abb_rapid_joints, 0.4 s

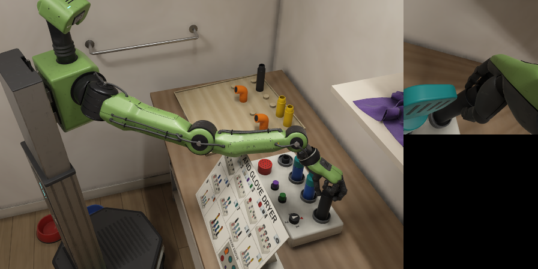R joints 61 49 31 -60 20, 539 -742 174, -5 -19 -98, 50 -85 13, 33, tips 12 22 124, 24 70 125, 4 70 125, -10 43 56. Torso joints 688. Base. Camera -264 -1202 1187, 43 61 -67, 81 -59 -2
MoveAbsJ [61.0,49.4,31.1,-60.4,19.8], vmax, fine, tool0;
g_MoveTo 33.2;
Set_thumb [12.2,21.9,123.7];
Set_index [23.9,69.8,125.2];
Set_middle [4.1,70.4,125.2];
Set_ring [-9.9,43.3,55.7];
Set_torso [687.8];
Set_base [0.0,0.0,0.0];

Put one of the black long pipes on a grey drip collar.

MoveAbsJ [60.8,49.4,31.3,-60.5,19.9], vmax, fine, tool0;
g_MoveTo 50.0;
Set_thumb [14.1,13.8,123.6];
Set_index [23.8,77.9,125.2];
Set_middle [4.9,79.2,125.2];
Set_ring [-9.9,42.3,60.7];
